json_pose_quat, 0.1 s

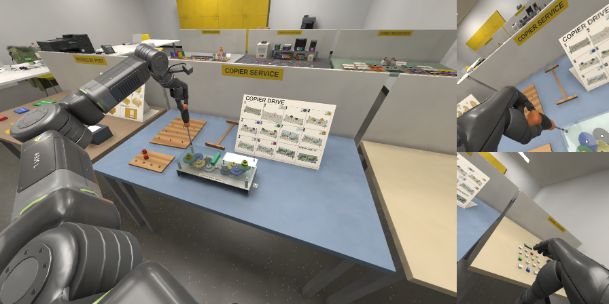R 405 -411 223, 42 2 -91, 91 5 42, 96, tips 15 -12 123, 21 106 124, 4 106 125, -13 107 122, -28 104 102. L 488 598 292, 0 -1 -100, -91 -42 0, 12, tips 15 -26 125, 16 -61 125, 7 -45 62, -11 -43 56, -22 -42 51. Base. Head 37 38. Camera 80 53 591, 60 47 -64, 60 -80 -2
{"right": {"position": [0.405, -0.411, 0.223], "rotation": [0.149, 0.673, 0.707, 0.156], "gripper": 0.096, "thumb": [0.015, -0.012, 0.123], "index": [0.021, 0.106, 0.124], "middle": [0.004, 0.106, 0.125], "ring": [-0.013, 0.107, 0.122], "little": [-0.028, 0.104, 0.102]}, "left": {"position": [0.488, 0.598, 0.292], "rotation": [0.002, 0.844, -0.537, 0.002], "gripper": 0.012, "thumb": [0.015, -0.026, 0.125], "index": [0.016, -0.061, 0.125], "middle": [0.007, -0.045, 0.062], "ring": [-0.011, -0.043, 0.056], "little": [-0.022, -0.042, 0.051]}, "base": [0.000, 0.000, 0.000], "head": [0.645, 0.662]}

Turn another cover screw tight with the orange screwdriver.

{"left": {"position": [0.485, 0.599, 0.292], "rotation": [0.001, 0.928, -0.373, -0.002], "gripper": 0.000, "thumb": [0.016, -0.036, 0.122], "index": [0.018, -0.050, 0.122], "ring": [-0.011, -0.043, 0.055]}}
